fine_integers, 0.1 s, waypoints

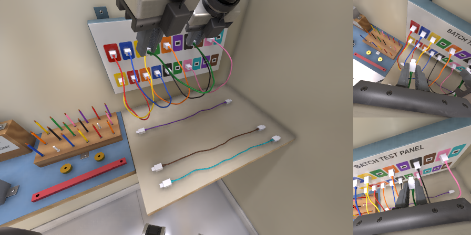R 548 30 274, 59 34 -73, 50 -87 0, 15. L 406 118 297, 36 47 -81, 79 -61 0, 15. Base. Head 9 46. Camera 120 12 396, 69 11 -71, 15 -99 0
54847,2951,27355,-26712,-7075,-10446,1473,40644,11837,29675,-24681,-12079,-8042,1472,0,0,0,1530,7957

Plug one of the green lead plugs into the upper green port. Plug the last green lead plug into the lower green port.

56619,5810,20723,-26413,-7793,-10247,0,43586,13872,29282,-25908,-9909,-8723,0,-35,-19,-1,1506,7934
